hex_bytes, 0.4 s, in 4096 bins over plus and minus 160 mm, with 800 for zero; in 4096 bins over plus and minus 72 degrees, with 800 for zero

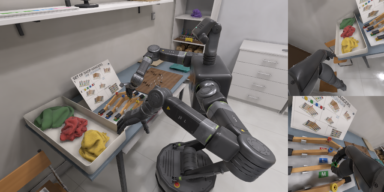R -108 673 978, -1 100 2, -45 -3 89, 13, tips 15 31 124, 24 58 125, 6 61 125, -10 43 56, -22 42 51. L -43 512 482, 0 100 0, 99 0 -17, 96, tips 15 12 123, 21 -106 124, 4 -106 125, -13 -107 122, -28 -104 102. Base. Camera 806, 0 57 82, 100 0 0

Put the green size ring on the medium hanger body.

8057FB86A800800800FEF800800800800800800800800800800800800800800800800800800800800800000800800800800800800800800800800800800800800800800800800
